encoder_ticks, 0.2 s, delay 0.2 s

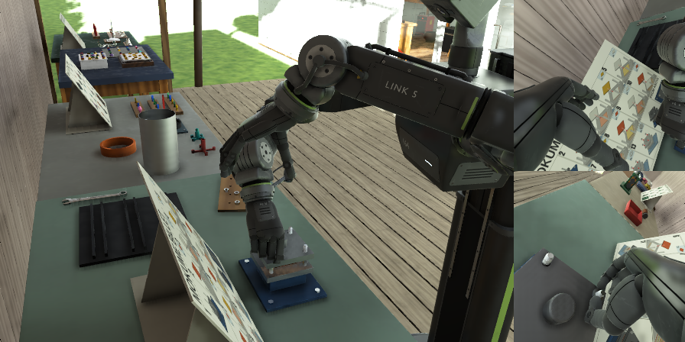R joints 89 -7 -99 57 120 -53 -45, 502 198 86, -1 0 -100, -14 99 1, 5, tips 14 26 90, 15 50 91, 6 36 58, -9 35 51, -18 34 46. L joints 131 61 -110 99 100 -67 18, 539 272 312, 0 0 -100, -94 34 0, 81, tips 13 10 103, 18 -89 104, 3 -90 105, -11 -90 102, -24 -88 86. Torso joints 689. Base. Camera 641 927 619, -13 -90 -42, -99 15 0
3062,1967,926,2691,3408,1442,1540,5,14,26,90,15,50,91,6,36,58,-9,35,51,-18,34,46,3539,2739,795,3178,3188,1281,2258,81,13,10,103,18,-89,104,3,-90,105,-11,-90,102,-24,-88,86,689,0,0,2048

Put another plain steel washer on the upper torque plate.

3062,1967,926,2691,3408,1442,1540,6,14,24,90,15,52,91,6,36,58,-9,35,51,-18,34,46,3539,2739,795,3178,3188,1281,2258,81,13,10,103,18,-89,104,3,-90,105,-11,-90,102,-24,-88,86,689,0,0,2048
